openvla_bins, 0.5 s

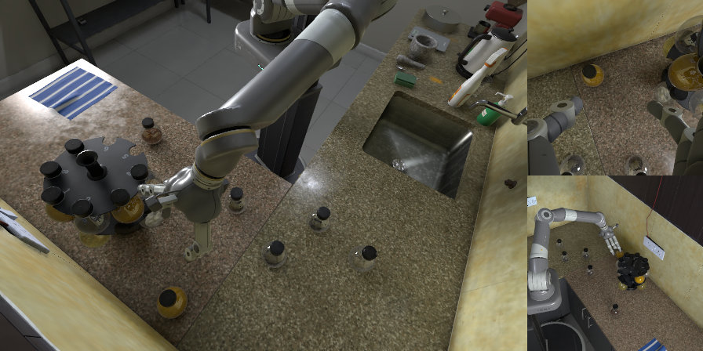R -185 122 602, -46 67 58, -57 -73 39, 92, tips 0 -58 176, 30 124 158, 0 57 178, -30 124 157. Camera 840, 10 -54 -83

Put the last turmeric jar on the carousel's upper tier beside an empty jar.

116 215 156 119 89 97 155 128 128 128 128 128 128 128 128 128 128 128 128
